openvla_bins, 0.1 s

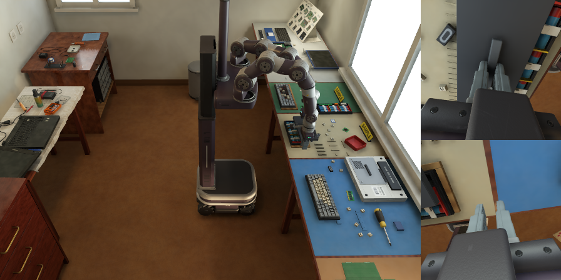R 543 34 1988, 0 75 66, 3 66 -75, 20. L 602 -93 2165, -1 75 66, -100 1 -3, 13. Base. Camera 1435, 0 -75 -66

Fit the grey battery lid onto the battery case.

128 128 128 128 128 128 54 128 128 128 128 128 128 0 128 128 128
